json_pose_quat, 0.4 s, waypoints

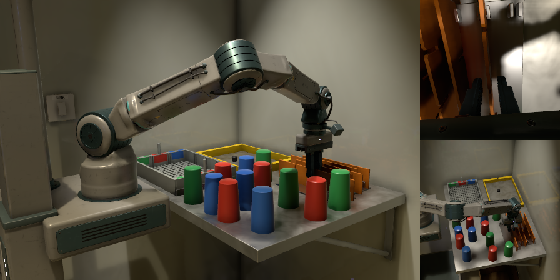R 615 -200 53, 0 0 -100, -100 -1 0, 20. Base. Camera -288 -1002 413, 54 81 -21, 83 -56 -3
{"arm": {"position": [0.615, -0.200, 0.053], "rotation": [0.000, -0.711, 0.703, 0.000], "gripper": 0.020}, "base": [0.000, 0.000, 0.000]}

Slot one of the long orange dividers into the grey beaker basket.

{"arm": {"position": [0.615, -0.200, 0.052], "rotation": [0.001, -0.711, 0.703, -0.001], "gripper": 0.000}}
